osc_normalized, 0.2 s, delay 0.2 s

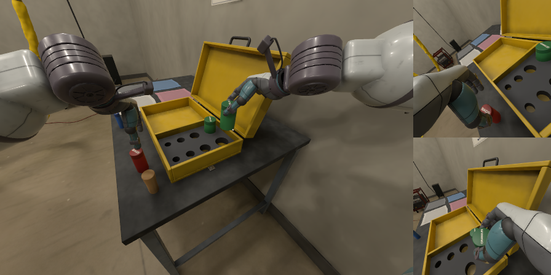R 648 -274 224, 39 53 -75, 80 -60 -1, 48, tips 21 23 153, 29 90 155, 6 92 155. L 688 43 160, 1 -1 -100, -100 3 -1, 69, tips 22 -13 153, 30 -103 154, 6 -103 154. Base. Head -22 38. Camera 259 -31 439, 73 -29 -62, -37 -93 0

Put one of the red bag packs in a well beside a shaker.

[0.039, -0.003, -0.122, 0.000, 0.000, 0.000, 0.44, 0.000, 0.000, 0.000, 0.000, 0.000, 0.000, 0.000, 0.000, 0.000, -0.002, 0.005, -0.119, 0.000, 0.000, 0.000, -0.18, 0.000, 0.000, 0.000, 0.000, 0.000, 0.000, 0.000, 0.000, 0.000, 0.000, 0.000, 0.000, 0.000, 0.000]
